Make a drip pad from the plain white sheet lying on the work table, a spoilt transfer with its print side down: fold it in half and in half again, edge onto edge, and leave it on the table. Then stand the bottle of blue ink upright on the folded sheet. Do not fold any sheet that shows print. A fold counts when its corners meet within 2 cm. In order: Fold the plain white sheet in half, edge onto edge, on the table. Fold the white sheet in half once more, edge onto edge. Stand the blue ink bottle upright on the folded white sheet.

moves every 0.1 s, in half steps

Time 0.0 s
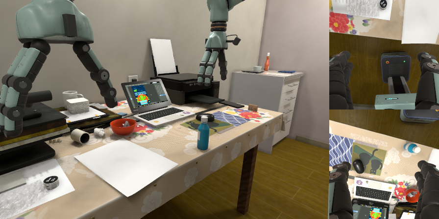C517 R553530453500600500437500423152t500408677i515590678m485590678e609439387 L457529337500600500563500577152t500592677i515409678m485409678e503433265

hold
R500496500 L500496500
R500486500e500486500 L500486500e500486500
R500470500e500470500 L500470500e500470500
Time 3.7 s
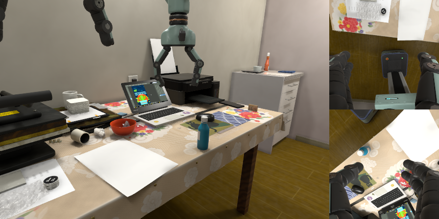C517 R511529421501600500400501502092t500440677i515554678m485554678e576416383 L458496337500600500563500577152t500592677i515409678m485409678e503401265

R426556442501546503500t500498500i500499500m500499500
R426556442501546503500t500503500i500494500m500494500
R427556443500546500500t500499500i500498500m500498500
R427558443500544500500t500505500i500499500m500499500
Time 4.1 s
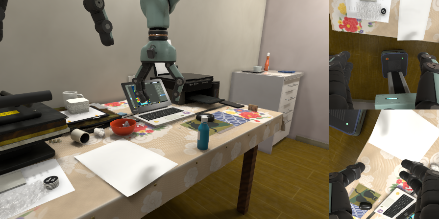C517 R495542409501600500406501535084t500443677i515549678m485549678e561423377 L458496337500600500563500577152t500592677i515409678m485409678e503401265

R435564450501540503500t500501500
R445574457501536503500t500508500i500495500m500495500
R456586464501528503500t500501500i500501500m500501500
R465596473500522500500t500502500i500499500m500499500
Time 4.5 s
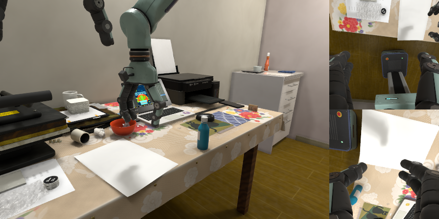C517 R482557400500600500419500558077t500448677i515548678m485548678e547435372 L457496337500600500563500577152t500592677i515409678m485409678e503401265

R473598480500516500500i500503500m500503500
R478598483501514503500
R483586486501512503500
R489570491
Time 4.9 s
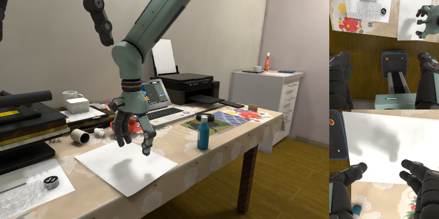C517 R477578396501600500426501567080t500448677i515550678m485550678e538450370 L457496337500600500563500577152t500592677i515409678m485409678e503401265

R493550496501504503500
R498532499
R500514500500500500500
hold
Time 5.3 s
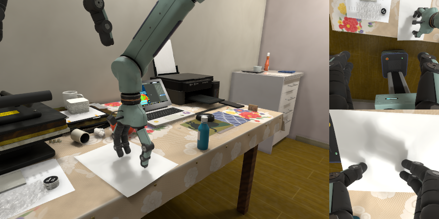C517 R476585395500600500427500569080t500448677i515550678m485550678e536455370 L457496337500600500563500577152t500592677i515409678m485409678e503401265

R500500500
hold
hold
R500500500
R500504500
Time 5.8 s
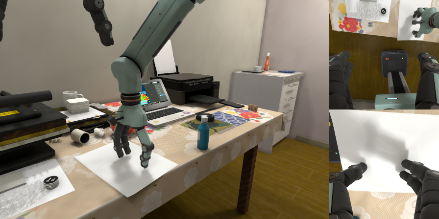C517 R476586395500600500427500568080t500448677i515550678m485550678e536455370 L457496337500600500563500577152t500592677i515409678m485409678e503401265

R500510500
R500512500
R500512500
R500510500
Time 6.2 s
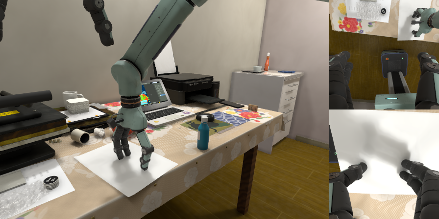C517 R476588395500600500427500568080t500448677i515550678m485550678e536457371 L457496337500600500563500577152t500592677i515409678m485409678e503401265

R501500498
hold
hold
hold
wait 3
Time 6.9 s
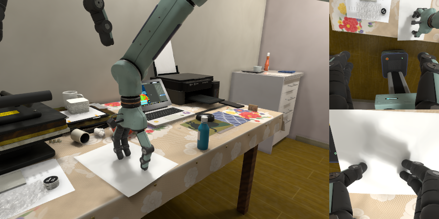C517 R476587395500600500427500568080t500448677i515551678m485550678e536457371 L457496337500600500563500577152t500592677i515409678m485409678e503401265

hold
R500502500
R501504498
R501504491
R502504482
R503504471
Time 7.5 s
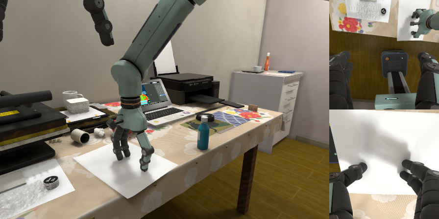C517 R476588393500600500427500568081t500448677i515551678m485551678e535456370 L457496337500600500563500577152t500592677i515409678m485409678e503401265

R505502463i500499501
R506502466
R504502476
R503504488i500497500
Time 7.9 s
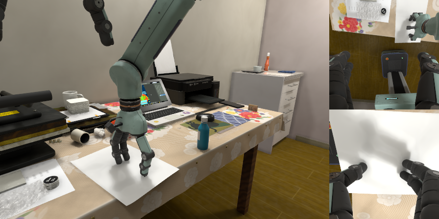C517 R477587387500600501427499568081t500448677i515552678m485551678e535454366 L457496337500600500563500577152t500592677i515409678m485409678e503401265

R502504494498500499500
Ri500497500
Ri500497500
hold
R505496496500500500500t500503500i500496500m500496500
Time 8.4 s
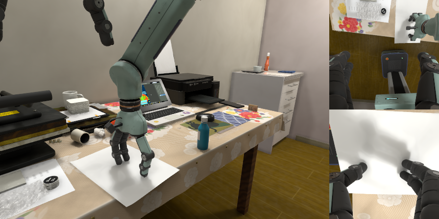C517 R477588387499600500427499568080t500448677i515551678m485551678e535454366 L457496337500600500563500577152t500592677i515409678m485409678e503401265

R509482494501500503500t500507500i500493500m500493500
R513468487501498510500t500510500i500491500m500490500
R523460479504498519500t500511500i500490500m500489500
R532460473505498525500t500511500i500489500m500489500
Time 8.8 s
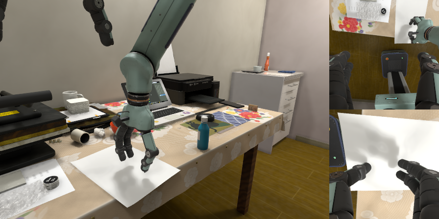C517 R480581384489599503427490567058t500459677i515540678m485540678e538444365 L457496337500600500563500577152t500592677i515409678m485409678e503401265

R535468468509498527500t500511500i500488500m500488500
R536480466510496528500t500511500i500488500m500488500
R537488465510496528500t500511500i500489500m500489500
R536490466511496527500t500507498i500495499m500495499
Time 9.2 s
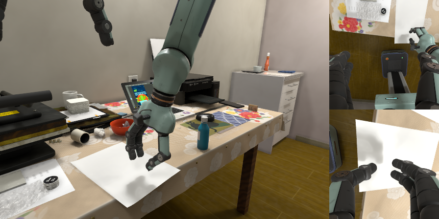C517 R487577376469595509429471564031t500473677i515526678m485526678e544431360 L457496337500600500563500577152t500592677i515409678m485409678e503401265

R535494468511496527500t500501500i500499500m500499500
R534500467512496525500t500501500i500498500m500498500
R532504469514496526500t500506499i500495499m500495499
R531504470514496526500t500500501i500499500m500500501
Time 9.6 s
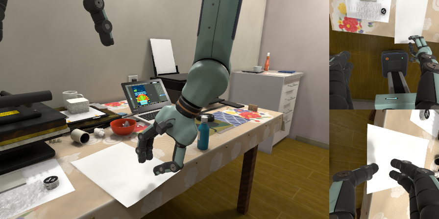C517 R494577370452586517435452559024t500477676i515523677m485523677e542429350 L457496337500600500563500577152t500592677i515409678m485409678e503401265

R529506471515498524500t500501500i500499500m500499500
R526510474518500524500t500498501
R525512476520500525500e453560429
R523512477520500525500e453570426
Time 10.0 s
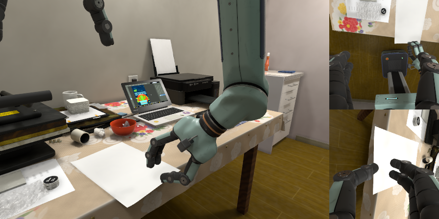C517 R500578365438574527444435551026t500475677i515523678m485523678e535437339 L457496337500600500563500577152t500592677i515409678m485409678e503401265

R518516480522504524500e454586427
R512524486527508525500e455604423
R508528488530510527500e459618416
R504530491530510527500e469624408
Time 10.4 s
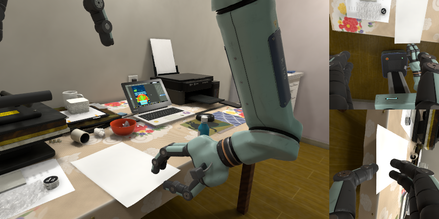C517 R502582362429555543460417539026t500475677i515523678m485523678e526457323 L457496337500600500563500577152t500592677i515409678m485409678e503401265

R501534491531512525500e483626403
R501534496533514526500e495630406
R498536496533516526500
R494536501533516526500
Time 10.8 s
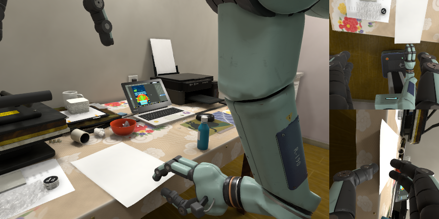C517 R502588362426530560479405521026t500475677i515523678m485523678e524483304 L457496337500600500563500577152t500592677i515409678m485409678e503401265

R488530507526512519500
R480522516516508513500
R474512521
R475508524502502501500
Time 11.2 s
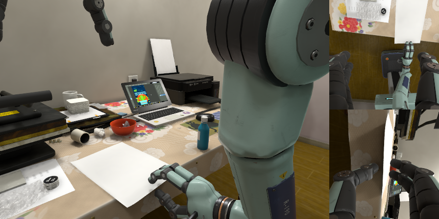C517 R498592366427518566487402512026t500475677i515523678m485523678e526497298 L457496337500600500563500577152t500592677i515409678m485409678e503401265

R478502519
R484500513
R493500507
hold
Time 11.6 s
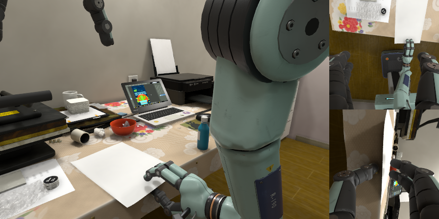C517 R495592368427518566487402512026t500475677i515523678m485523678e525496302 L457496337500600500563500577152t500592677i515409678m485409678e503401265

hold
Rt500507500i500493501m500493501
Rt500512500i500492501m500492501
Rt500512499i500491500m500491500
Rt500512499i500490498m500490498
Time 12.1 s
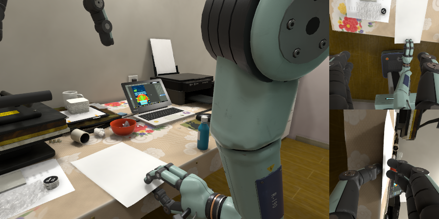C517 R495593368427518566487402512007t500486677i515515678m485515678e525496302 L457496337500600500563500577152t500592677i515409678m485409678e503401265

Rt500513497i500492498
Rt500514497
Rt500512495
Rt500509496
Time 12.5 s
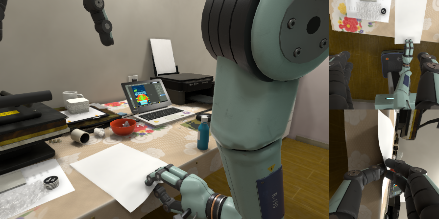C517 R495593368427518566487402512000t500493676i515511677m485512678e525496301 L457496337500600500563500577152t500592677i515409678m485409678e503401265

Rt500506495
Rt500502496
Rt500500496
Rt500497498
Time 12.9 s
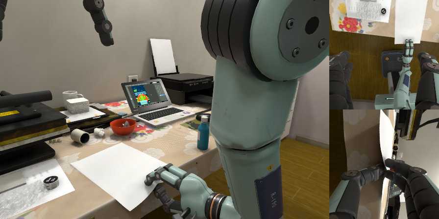C517 R495592368427518566487402512000t500491674i515509677m485511677e525496302 L457496337500600500563500577152t500592677i515409678m485409678e503401265

Rt500497500
Rt500499502
hold
Rt500501502
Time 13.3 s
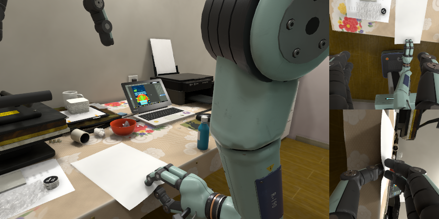C517 R495592368427518566487402512000t500489675i515509677m485510677e525496302 L457496337500600500563500577152t500592677i515409678m485409678e503401265

Rt500502502
Rt500502502 Lt500494503i500503501m500503501
Rt500502502 Lt500469511i500514506m500514506
Rt500501501 Lt500429512i500541512m500541512
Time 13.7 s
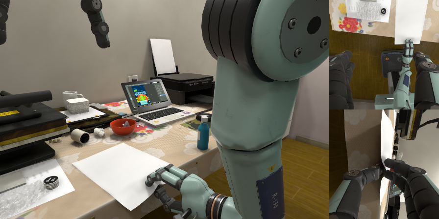C517 R495593368427518566487402512000t500491677i515509677m485510677e525496301 L458496337500600500563500577133t500573684i515417682m485417682e503401265

Rt500500499 Lt500397496i500569510m500569510
Rt500499497 Lt500391470i500565504m500565504
Rt500498496 Lt500427468i500542499m500542499
Rt500498496
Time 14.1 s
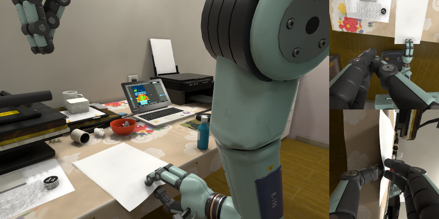C517 R495592368427518566487402512000t500489674i515509677m485509677e525496302 L457496337500600500563500577000t500477675i515472691m485472691e503401265

Rt500500497 Lt500479486
Rt500501501 Lt500477483i500516498m500516498
R502494501498500499500 Lt500480485
R504484501493500493500t500501503 Lt500477482
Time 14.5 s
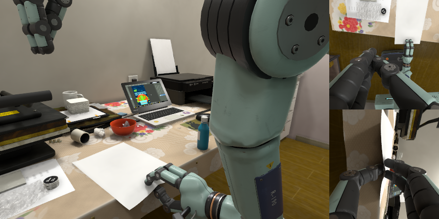C517 R495592368427518566487402512000t500489674i515509677m485509677e525496302 L457496337500600500563500577000t500477676i515472691m485472691e503401265

R509468501488498485500 Lt500477482i500514499m500514499
R512452503481498478500t500501501e497390519 Lt500475480
R517442507477498473500e507366512 Lt500476480i500515498m500515498
R518442505477498473500e516366513 Lt500475479i500511499m500511499
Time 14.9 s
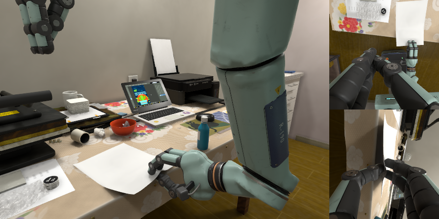C517 R498582369431539561470408526000t500490676i515509677m485509677e524475305 L457496337500600500563500577000t500478676i515472692m485472692e503401265

R517446504479498474500e524376518 Lt500476480i500511499m500511499
R516450505479498477500e527378535 Lt500475478
R516450508481496478500e532378561 Li500513498m500513498
R518452512482494476500 Lt500474476
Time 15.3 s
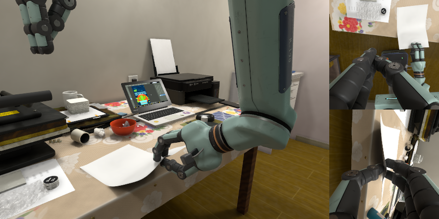C517 R502572370438559552455419538000t500490676i515509677m485509677e530449313 L457496337500600500563500577000t500478675i515472692m485472692e503401265

R521452516482494476500 Lt500476479i500511499m500511499
R520450518482494476500 Lt500478479i500506500m500506500
R523450520482490476500 Lt500480481
R525450524483488475500 Li500511499m500511499
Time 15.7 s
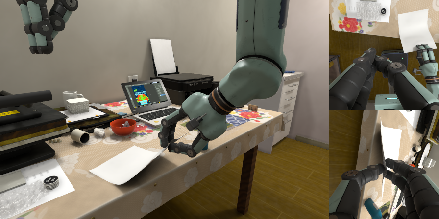C517 R507562373447575540440433544000t500490676i515509677m485509677e542425329 L457496337500600500563500577000t500479674i515471692m485471692e503401265

R526450526483488475500 Li500512499m500512499
R526448529483486475500 Lt500478479
R527444535483484475500 Lt500480481
R529440540485480476500 Lt500480480
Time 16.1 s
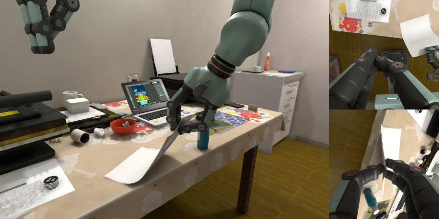C517 R513551379458587525424451543000t500490676i515509677m485509677e562408344 L457496337500600500563500577000t500479673i515473692m485473692e503401265

R526438548487474477500 L501502503500496500500
R523434553490470479500 L501504503502494501500t500479480
R512434555492468480500 L501506503504492501500t500479481i500510499m500510499
R499438552493468481500 L501506503504488501500t500478481
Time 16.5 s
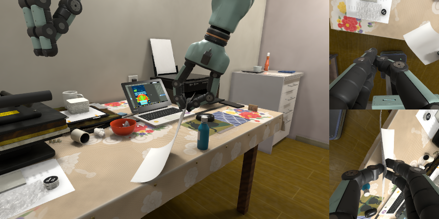C517 R518538389467594510410466528000t500490676i515509677m485509677e585399361 L458497338500600502560499580000t500480673i515474692m485474692e503401265

R483440548494470480500 L498508503504484501500t500479481
R461444541495474478500 L497514508507480500500t500478480
R443448532495476478500 L497518508509478501500t500479481
R427456519495482478500e435528501 L498522511512474500500t500478480
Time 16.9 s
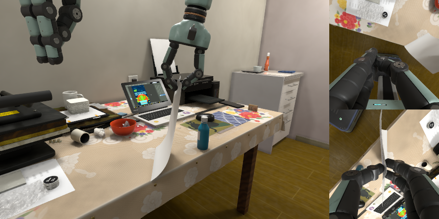C517 R510526398481598502402481510000t500490676i515509677m485509677e588402370 L457500339499600507547495588000t500481673i515474692m485474692e503401265

R416464512495490478500e415536492 L498524513514472500500t500478481
R412474507499494480500 L498528513514472500500
R415484506500498481500 L497530515516474501500
R416492505499500483500 L500532519519476500500
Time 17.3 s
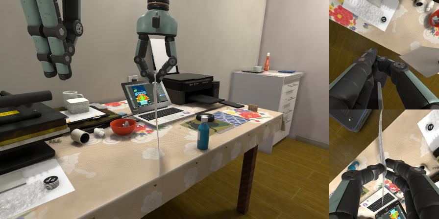C517 R492521399496600500400496507000t500490676i515509677m485509677e570410368 L457507343496598517529484595000t500480673i515474692m485474692e503401263

R414502503499500487500 L500536522522476500500
R418516504 L499544523523476501500
R433532504501500510500 L501548524523476501500
R453542505502500525500 L501546524524478499500
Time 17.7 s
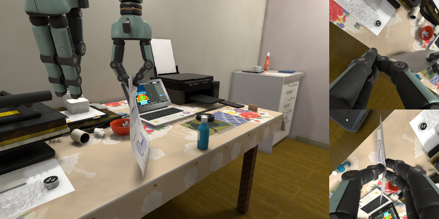C517 R476526400496600500400496506000t500490676i515509677m485509677e555423368 L457516349492594532512469594000t500480673i515474692m485474692e502401263

R479542503502500533500 L500538522522482500500
R494540501503500535500 L498532518519486500500
R503536499502502537500 L499532516519488500500
R507536500501502539500 L499534516517490499500
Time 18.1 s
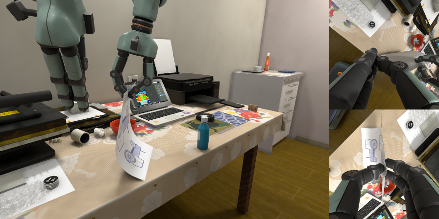C517 R474534401472596502404472506000t500490676i515509677m485509677e561420373 L456523353489589544502456590000t500480673i515474692m485474692e499403263

R513536499502500537500 L499532516517490499500t500479481
R516538498502500537500 L500532519518490498500t500478480
R516538498502500537500 L501534517520490499500t500479481
R517538499501502539500 L499534516520490499500t500478480
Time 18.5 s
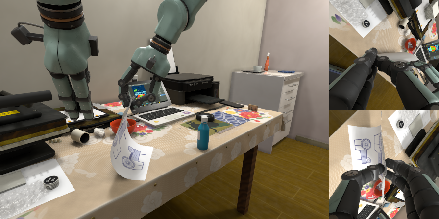C517 R475542400449586503414449505000t500490676i515509677m485509677e570419382 L456530357486583554495445583000t500481673i515474692m485474692e492408263

R519540500501500539500 L498534518518492498500t500479481
R522544500502500537500 L498532518518492498500t500478480
R524548499502500537500 L501534517517492499500t500479481
R527550496501500539500e540580588 L499532516517492499500t500478480
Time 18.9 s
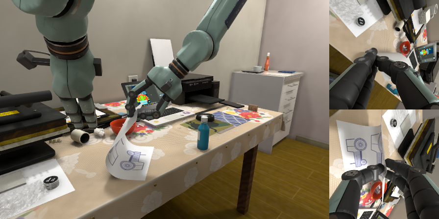C517 R479552401429570505430428505000t500490676i515509677m485509677e579429398 L456537361483576563489435575000t500481673i515474692m485474692e483415261

R533558498501500539500e537600589 L499530516518492498500t500479481
R537566495501500539500e541624591 L499530516518492498500t500478480
R538572496502500537500 L499530516517492499500t500479481
R541576496501500532500 L500526514514494500500t500478480
